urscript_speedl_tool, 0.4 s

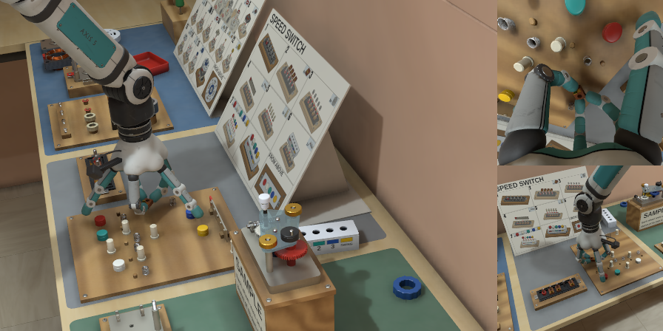R -243 819 1289, 0 100 0, 15 0 99, 20, tips 0 -18 132, 105 -34 136, 10 14 132, -11 15 133, -107 -35 134. Camera 1642, -3 50 87, 100 6 0

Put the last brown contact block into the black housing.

speedl(in_tool([0.131, 0.105, -0.086, 0.00, -0.01, 0.89]), a=5)
rq_move(228)
set_thumb([0.000, 0.000, 0.000])
set_index([-0.002, 0.000, 0.004])
set_middle([-0.001, -0.001, 0.002])
set_ring([0.000, 0.000, 0.000])
set_little([0.014, 0.006, 0.009])
